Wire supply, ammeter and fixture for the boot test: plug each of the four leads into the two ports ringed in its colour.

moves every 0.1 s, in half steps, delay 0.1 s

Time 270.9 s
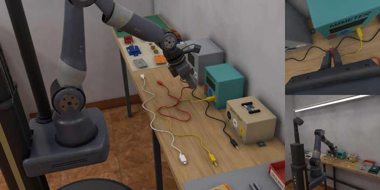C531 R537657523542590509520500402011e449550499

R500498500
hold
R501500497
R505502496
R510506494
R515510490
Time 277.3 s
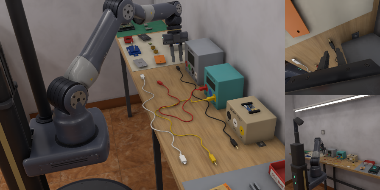C531 R528659587504594466599500512024e471582545

R499506498506494500496
R499516498511490500500
R502522499511488502500
R502526499509490501500
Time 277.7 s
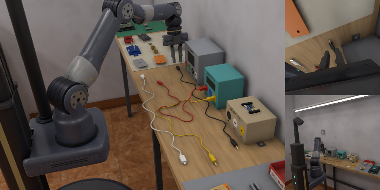C531 R528661587505595470599500515020e471580544

R502526499506494500500
R499520498
R499516498
R499510498
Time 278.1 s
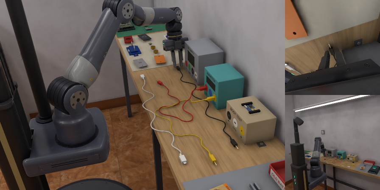C531 R529667587505597475598500520020e471580543

hold
R497500499
hold
hold
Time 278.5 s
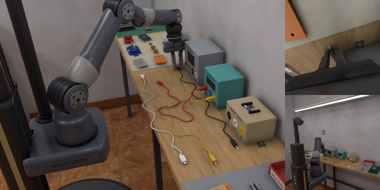C531 R529668587506597475598500520020e472580544

R492498497
R483498494
R474498493
R469498492
R469498491504500500500
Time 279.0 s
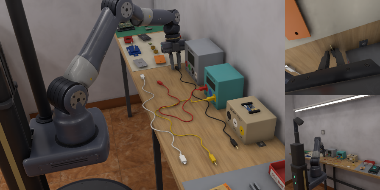C531 R526668586506597475598500520020e470578543

R471498492510500503500
R481498495524500506500
R488500496538500509500
R496500495547500510500
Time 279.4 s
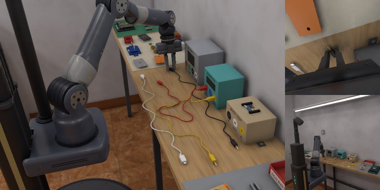C531 R520668585503599483598500520020e466572539

R497498499551498510500
R500496500551500510500
R499494498551500510500
R501494497541500508500
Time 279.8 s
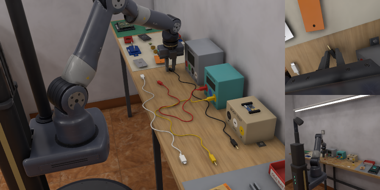C531 R519669585496598519598500521020e467565528

R501496497530500506500
R498498501517500504500
R499498498
hold
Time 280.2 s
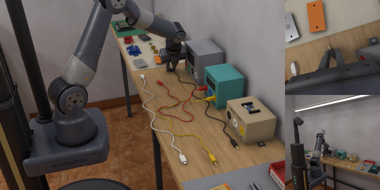C531 R520668585491591541598500520020e468564522

hold
R497498499500500500480
hold
hold
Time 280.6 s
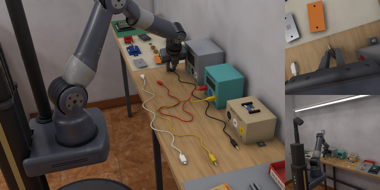C531 R520668585491591541598501520018e468564522

hold
R499496498
R499488498500506500500
R497478497500514500500
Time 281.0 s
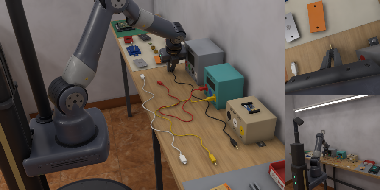C531 R519668585491591541598501520011e468564522

R495468493500524500500
R496462489500534500500
R500466483502544499500
R504476477502550499500
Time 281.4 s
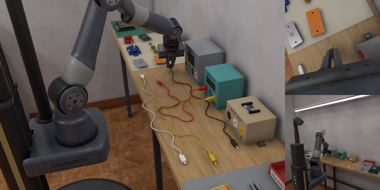C531 R519662584498591542600501503011e463560519

R509482473500552500500
R511486472500552500500
R510488470500554500500
R509488469500556500500
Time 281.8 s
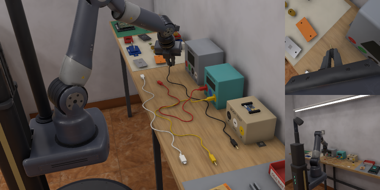C531 R521658579514590540594500466011e456555515

R508488471502554499500
R508488471502554499500
R510488470500554500500
R512490470500554500500
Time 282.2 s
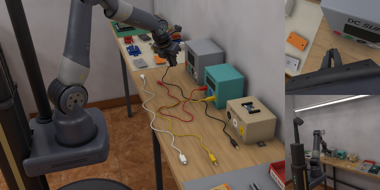C531 R523655573530590532573500432011e451552512

R512494470500552500500
R513498467500548500500
R518506463500544500500
R521512464500538500500
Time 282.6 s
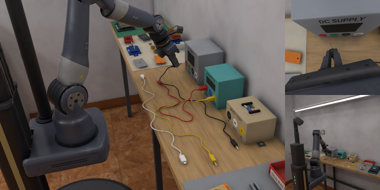C531 R526654567540590518542500409011e449552512

R517512472500528500500
R512508480500518500500
R505502490500508500500
R500500496
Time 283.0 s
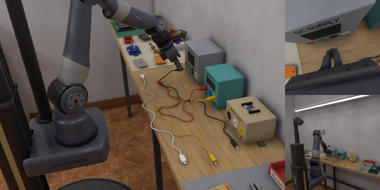C531 R529657561543590509522500402011e451553513

hold
hold
R503502497
R509504495
R514508491
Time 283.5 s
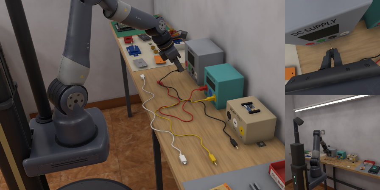C531 R530657560543590509521500402011e451553513

R515508490
R518508491
R517504494
R515502499
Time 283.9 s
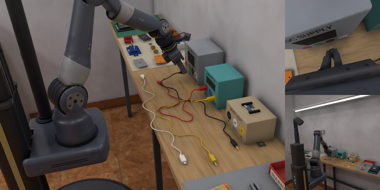C531 R533659559543590509521500402011e454554514

R513500499
R511498500
R508498499
hold
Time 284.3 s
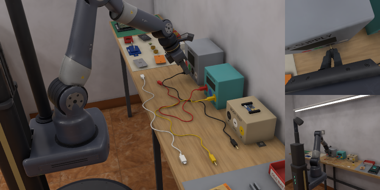C531 R536659559542590509521500402011e456555514

R502498499
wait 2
R506498500
R513498501501502497500
R520498501
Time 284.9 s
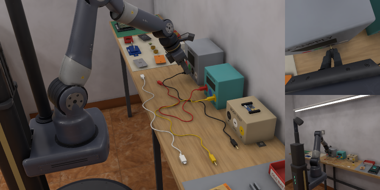C531 R537659559542590509521500402011e456555515

R522498502
R523498504
R522498502
R518500502
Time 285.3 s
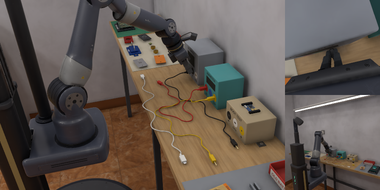C531 R539659559542590509520500402011e458556515

hold
hold
R506500500
R497500499501500497500
